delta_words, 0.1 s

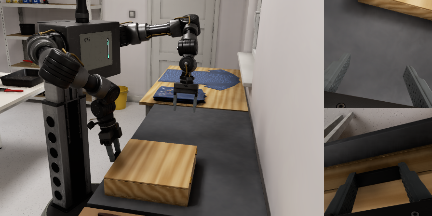R -176 614 1134, 21 98 -4, 19 0 98, 60. L 117 501 1385, -6 96 -26, -98 -1 20, 80. Base. Camera 693, 1 34 94, 100 -2 0

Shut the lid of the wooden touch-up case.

R down 2 away 1 open 15 L right 0 B500500500
